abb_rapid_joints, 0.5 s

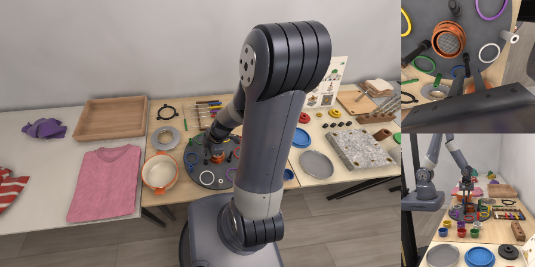R joints -3 30 119 27 36 -117, 356 73 118, -4 26 -96, -99 -13 0, 24. Torso joints 549. Base. Head -7 54. Camera 13 144 765, 58 -7 -81, -12 -99 0
MoveAbsJ [-2.6,29.7,118.8,26.9,36.1,-117.5], vmax, fine, tool0;
g_MoveTo 23.8;
Set_torso [549.0];
Set_base [0.0,0.0,0.0];
Set_head [-6.9,54.4];

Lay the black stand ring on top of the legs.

MoveAbsJ [-10.3,34.5,100.0,19.2,47.1,-96.9], vmax, fine, tool0;
g_MoveTo 27.8;
